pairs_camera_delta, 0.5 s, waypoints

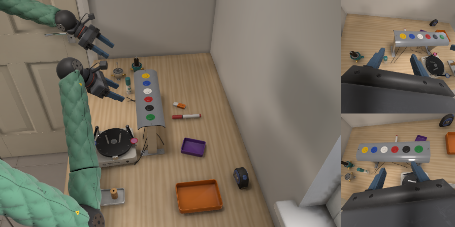R -200 -82 1223, 66 30 69, 37 66 -65, 68. L -270 -276 1396, 79 51 33, -15 69 -70, 70. Base. Camera 1078, 1 -71 -71

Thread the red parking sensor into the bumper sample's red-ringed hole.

done
